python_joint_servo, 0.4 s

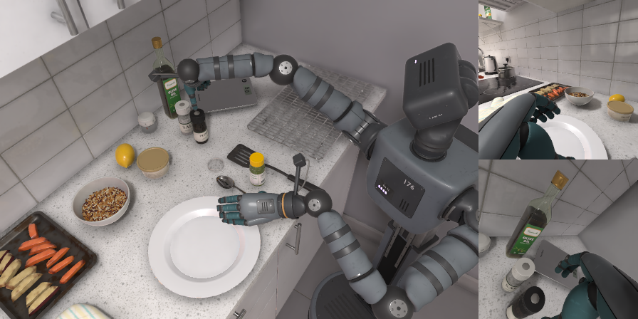R joints -37 133 9 45 95 -93 92, 367 -626 205, -5 -9 -99, -49 -86 10, 73, tips 15 3 124, 24 90 126, 6 91 125, -10 40 66, -21 39 60. L joints 72 5 -66 103 28 -64 88, 459 -210 174, 14 -70 -70, -92 17 -35, 72, tips 15 -3 125, 21 -91 126, 4 -90 125, -12 -91 122, -28 -92 108. Torso joints 841. Camera 705 294 947, -31 -60 -74, -85 52 -6
right.servo_j([-0.650, 2.313, 0.160, 0.787, 1.654, -1.623, 1.602])
right.gripper.move(0.073)
right.move_thumb(0.015, 0.003, 0.124)
right.move_index(0.024, 0.090, 0.126)
right.move_middle(0.006, 0.091, 0.125)
right.move_ring(-0.010, 0.040, 0.066)
right.move_little(-0.021, 0.039, 0.060)
left.servo_j([1.264, 0.089, -1.146, 1.792, 0.483, -1.112, 1.535])
left.gripper.move(0.072)
left.move_thumb(0.015, -0.003, 0.125)
left.move_index(0.021, -0.091, 0.126)
left.move_middle(0.004, -0.090, 0.125)
left.move_ring(-0.012, -0.091, 0.122)
left.move_little(-0.028, -0.092, 0.108)
torso.move(0.841)

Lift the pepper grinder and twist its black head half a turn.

right.servo_j([-0.675, 2.300, 0.173, 0.770, 1.665, -1.611, 1.596])
right.move_index(0.024, 0.091, 0.126)
right.move_middle(0.006, 0.092, 0.125)
left.servo_j([1.265, 0.089, -1.146, 1.791, 0.483, -1.112, 1.535])
left.gripper.move(0.073)
left.move_thumb(0.015, -0.003, 0.124)
left.move_index(0.021, -0.091, 0.125)
left.move_little(-0.027, -0.092, 0.108)
